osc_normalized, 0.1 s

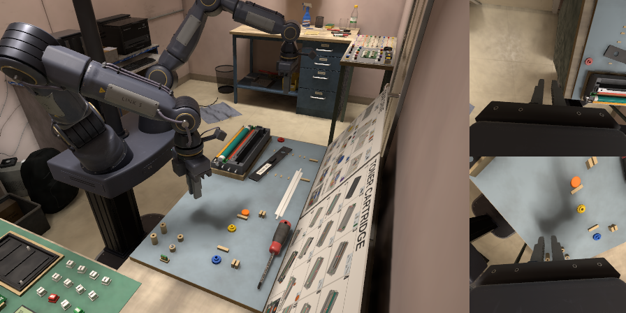R 448 -214 110, 1 0 -100, 89 -46 0, 13. L 500 423 167, 0 0 -100, 1 -100 0, 14. Base. Camera 818 -738 636, -36 75 -55, 91 42 -2

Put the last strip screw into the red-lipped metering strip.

[0.003, -0.170, -0.035, -0.006, 0.000, -0.091, 0.76, 0.000, -0.002, 0.001, 0.000, 0.000, 0.000, 0.74, 0.000, 0.000, 0.000]
